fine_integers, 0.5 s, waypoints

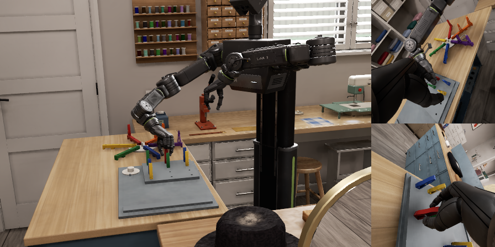R 567 -30 62, 16 21 -96, -46 88 11, 11, tips 13 22 104, 12 56 106, 5 37 62, -8 34 55, -18 32 50. L 422 99 246, 0 0 -100, -47 88 0, 12, tips 13 -22 105, 12 -57 106, 6 -37 62, -9 -33 56, -18 -33 50. Base. Camera 1462 1163 557, -62 -74 -24, -76 65 -4
56681,-2993,6176,-6734,28448,2482,1119,1272,2246,10449,1246,5596,10559,537,3653,6186,-794,3403,5537,-1818,3236,4978,42240,9947,24614,-7556,30472,8,1203,1273,-2221,10480,1222,-5690,10563,571,-3679,6234,-853,-3342,5565,-1770,-3309,5028,0,0,0

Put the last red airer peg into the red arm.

56729,-2936,5989,-6733,28446,2481,0,1282,3102,10455,1424,4564,10567,533,3660,6139,-799,3336,5544,-1732,3287,5023,42232,9953,24615,-7539,30460,14,1162,1264,-2232,10480,1208,-5668,10560,567,-3693,6241,-856,-3341,5557,-1743,-3311,5046,11,9,-1
